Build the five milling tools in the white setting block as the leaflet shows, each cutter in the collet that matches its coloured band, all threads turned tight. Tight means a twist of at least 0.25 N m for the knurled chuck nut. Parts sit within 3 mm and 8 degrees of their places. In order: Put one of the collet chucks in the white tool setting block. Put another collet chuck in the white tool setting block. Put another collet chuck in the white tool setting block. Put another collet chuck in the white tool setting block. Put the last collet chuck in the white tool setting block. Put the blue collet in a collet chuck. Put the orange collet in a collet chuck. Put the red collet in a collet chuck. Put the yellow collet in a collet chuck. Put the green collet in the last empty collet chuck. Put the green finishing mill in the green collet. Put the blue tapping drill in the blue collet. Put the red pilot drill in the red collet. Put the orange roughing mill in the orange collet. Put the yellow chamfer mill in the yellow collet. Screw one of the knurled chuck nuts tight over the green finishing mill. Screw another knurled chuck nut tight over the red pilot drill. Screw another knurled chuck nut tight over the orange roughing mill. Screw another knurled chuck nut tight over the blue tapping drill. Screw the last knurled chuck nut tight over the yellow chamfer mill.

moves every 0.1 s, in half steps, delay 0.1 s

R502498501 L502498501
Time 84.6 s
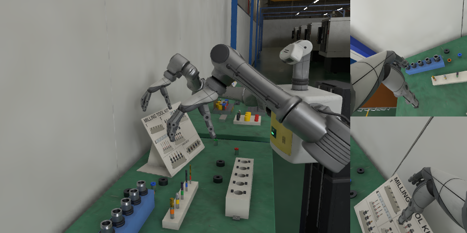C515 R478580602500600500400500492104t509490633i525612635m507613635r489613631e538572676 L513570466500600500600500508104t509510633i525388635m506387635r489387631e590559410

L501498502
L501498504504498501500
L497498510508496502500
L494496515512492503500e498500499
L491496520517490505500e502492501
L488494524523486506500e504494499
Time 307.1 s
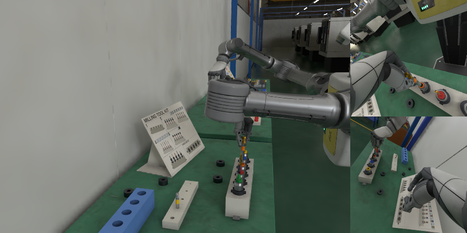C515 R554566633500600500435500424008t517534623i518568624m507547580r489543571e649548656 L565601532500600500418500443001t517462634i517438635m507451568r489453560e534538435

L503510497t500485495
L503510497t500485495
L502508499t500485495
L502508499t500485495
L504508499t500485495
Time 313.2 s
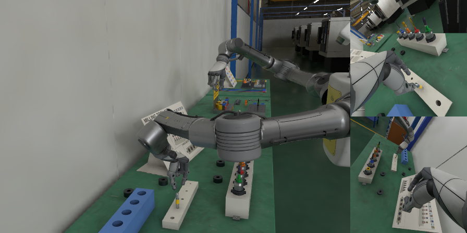C515 R554566633500600500435500424008t517534623i518568624m507547580r489543571e649548656 L500629495501600500435501424015t515471634i516428635m507453580r489457571e538557415

L501548498
L504540499
L502526499499500502500
hold
hold
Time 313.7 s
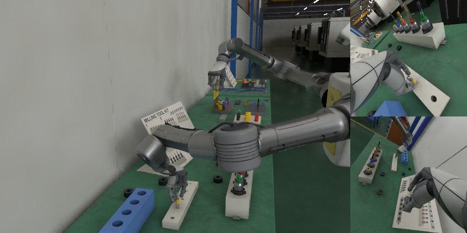C515 R554566633500600500435500424008t517534623i518568624m507547580r489543571e649548656 L500638495500600500435500424015t515471634i516428635m507453580r489457571e538563417

L502498499
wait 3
L501498496t500499500
Lt501496500i500504500
hold
L503500497i500504500
Lt500497500i500504500
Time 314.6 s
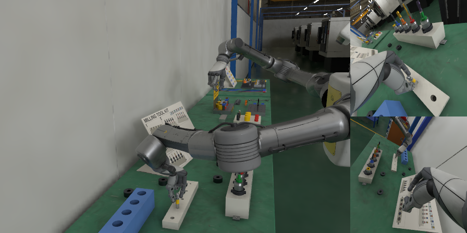C515 R554566633500600500435500424008t517534623i518568624m507547580r489543571e649548656 L500638494500600500435500424010t516468634i517431635m507453580r489457571e538563416

Li500504500
Lt500497500i500504500
Lt500497500i500504500
Lt500497500i500504500
Lt501497500i501505500
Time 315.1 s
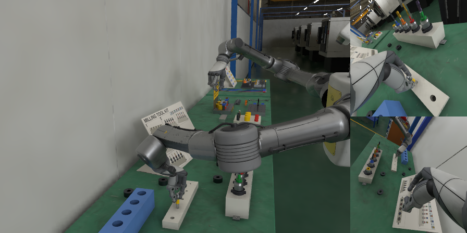C515 R554566633500600500435500424008t517534623i518568624m507547580r489543571e649548656 L500638494500600500435500424004t516464634i517436635m507453580r489457571e538563416

Lt501497500i501505500
Lt500499499i500502499
Lt501494498i501505497m500500499r500500499
Lt501491498i501508497m500500496r500500497
Lt500491498
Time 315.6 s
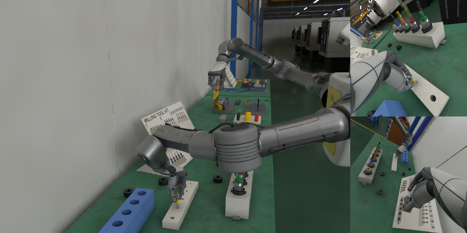C515 R554566633500600500435500424008t517534623i518568624m507547580r489543571e649548656 L500638494500600500435500424001t516463634i517439635m507453579r489457571e538563416

Lt500492498m500500497r500500497
Lt500492497i501509497m500500497r500500497
Lt501492497m500500497r500500497
Lt501492497m500500497r500500497
Lt501490497i502510496m500500497r500499497
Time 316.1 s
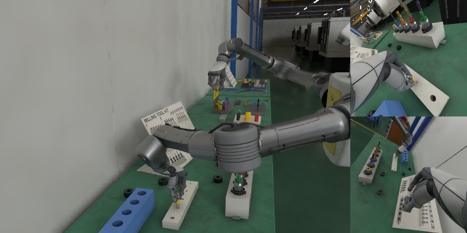C515 R554566633500600500435500424008t517534623i518568624m507547580r489543571e649548656 L500638494500600500435500424000t516463634i517439635m507453574r489457566e538563416

Lt501487496i502512495m500500497r500499497
L502494499t501487496m500500497r500499497
L502482499t501486496m500500497r500499498
L502470499t501487496i502512496m500499497r500499498e497482505
L506456502500498500500t501487496r500499499
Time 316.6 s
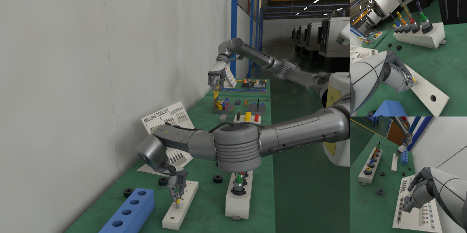C515 R554566633500600500435500424008t517534623i518568624m507547580r489543571e649547656 L500636494500600500435500424000t517462634i517440635m507452569r489455561e538561416

L511446507t501486495i502513495r500498499
L529442524500496500500t501486496
L549444544500494500500t501486496
Re492504498 L564448558500494500500t501486496e496468507
L572456566500494500500t501486495e496468514
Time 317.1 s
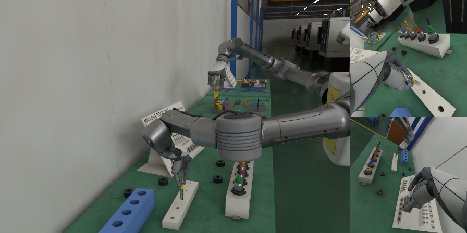C515 R554566633500600500435500424008t517534623i518568624m507547580r489543571e649547656 L507623501500600499438499421000t517462634i517440635m507451568r489453560e538552414

L575464569502492501500t501486495e493476519
Re490506499 L577468571502492499500t501486495e492480525
L577470570502494499500t501487496e490482532
L577472570501494498500t501487496e491480535
L575470569500492500500t501487496
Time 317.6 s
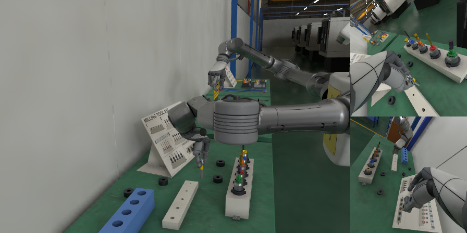C515 R554567633500600500435500424008t517534623i518568624m507547580r489543571e649548656 L527614520499600500443499418000t517462634i517439635m507451568r489453560e536545421

L577470570502492501500t501486495
L577468570502494501500t501486495
L578470568502494499500t501486495e491472560
L577470570502492499500t501487495
L577470570502492501500t501487496
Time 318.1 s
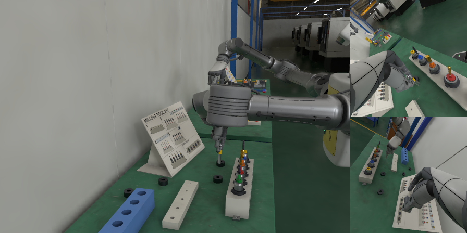C515 R554566633500600500435500424008t517534623i518568624m507547580r489543571e649548656 L547606539500600499449499414000t517462634i517439635m507451568r489453560e534537435

L577472570500492500500t501487496
L577472570502494501500t501486496
L577476570502494499500t501486495
L574482567502492499500t501486495e506480580
L564494556t501486495
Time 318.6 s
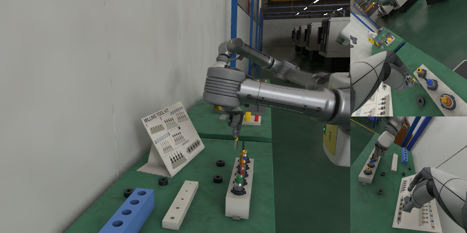C515 R554566633500600500435500424008t517534623i518568624m507547580r489543571e649548656 L567600558500600499454499411000t517462634i517439635m507451568r489453560e534530456

L551506544502496501500t501487495
L529518524t501487496
L513522507502498501500t501487496
Lt501486496
L501504496t501486495
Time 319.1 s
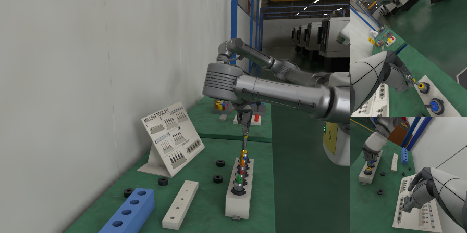C515 R554567633500600500435500424008t517534623i518568624m507547580r489543571e649548656 L576603567500600499457499410000t517462634i517440635m507451568r489453560e535532464

Lt501486495
Lt501486495
Lt501486495
L503498497t501486495
Lt501486495
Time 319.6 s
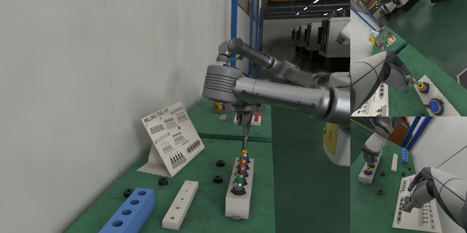C515 R554567633500600500435500424008t517534623i518568624m507547580r489543571e649548656 L576603567500600500457500410000t517462634i517439635m507451568r489453560e535532464

L501502496t501487496
L501508496t501487496
L501510496t501486495
L501510498t501486495
L501510498t501486495
L500508500t501486495
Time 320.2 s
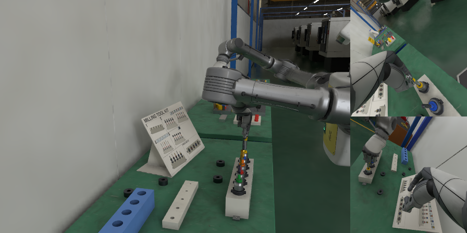C515 R554566633500600500435500424008t517534623i518568624m507547580r489543571e649548656 L576606567500600500457500410000t517462634i517439635m507451568r489453560e534535464

L500506500t501486495
L502504501t501486495
L502506501t501487496
L500506500t501487496
L501508498501500498500t501486495
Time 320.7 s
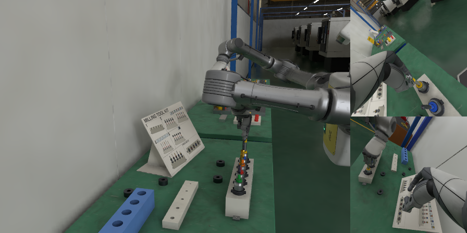C515 R554566633500600500435500424008t517534623i518568624m507547580r489543571e649548656 L575608568500600500457500410000t517462634i517439635m507451568r489453560e534536465

L501508496t501486495
L501510496t501486495
L501510496502500499500t501486495
L502510494t501486496
L502510494t501487496
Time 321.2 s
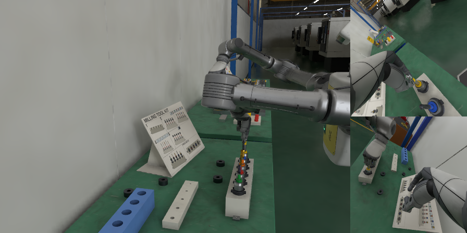C515 R554566633500600500435500424008t517534623i518568624m507547580r489543571e649548656 L575611568501600501457501410000t517462633i517439635m507451568r489453560e534539464

L503510497t501487495
L502510499t501486495
L502510499t501486495
L503510497t501486496
L503510497t501486496
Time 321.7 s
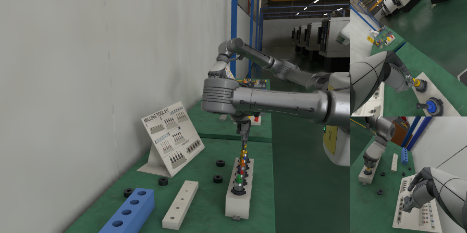C515 R554566633500600500435500424008t517534623i518568624m507547580r489543571e649548656 L575614567501600501457501410000t517462633i517439635m507451568r489453560e533542464

L503510497t501486495e499502502
L501510496t501486495
L501508498t501486495
Lt501486495
L503500497t501486495
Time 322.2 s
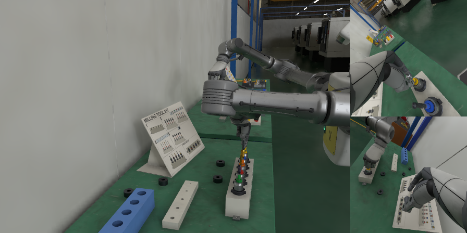C515 R554566633500600500435500424008t517534623i518568624m507547580r489543571e649548656 L575617567501600501457501410000t517462634i517439635m507451568r489453560e533543465

Lt501486495
Lt501486495
Lt501486495
Lt501486495
Lt500493498i501507498
Lt500500501i500501500
Lt500501500i500499500
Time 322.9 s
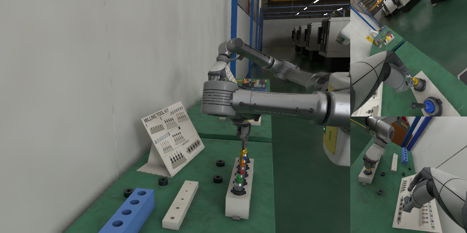C515 R554566633500600500435500424008t517534623i518568624m507547580r489543571e649548656 L575617567501600501457501410001t516463634i517439635m507451568r489453560e533543465

hold
Lt500500499i500499499
Lt500501500i500499500
Lt499505500i499495500m500500501
Lt499507500i499492500m500500502r500502505
Li499493500m500501508
